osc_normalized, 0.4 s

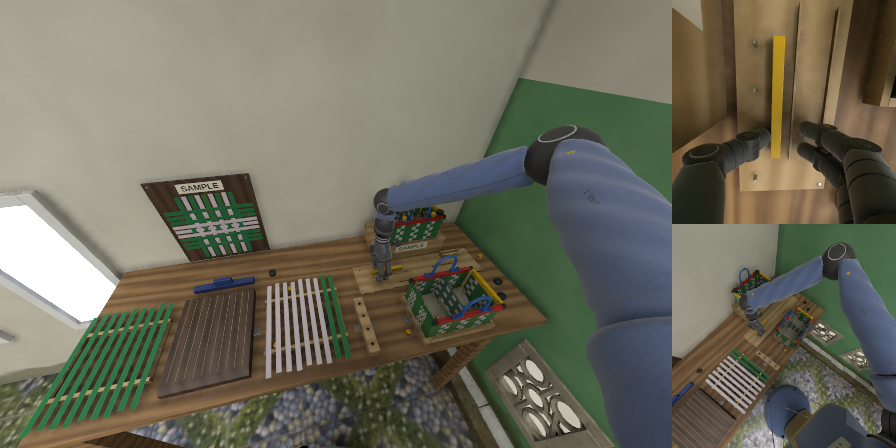R 765 -164 34, -9 -2 -100, -97 -24 9, 35, tips 0 -29 176, 15 28 178, -15 29 178. Base. Camera 143 -2 827, 76 3 -65, 4 -100 0

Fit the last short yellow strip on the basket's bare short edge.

[0.000, 0.000, 0.000, 0.000, 0.000, 0.000, 0.69, 0.000, 0.035, 0.000, 0.000, -0.036, 0.000, 0.000, -0.035, 0.000, 0.000, 0.000, 0.000]
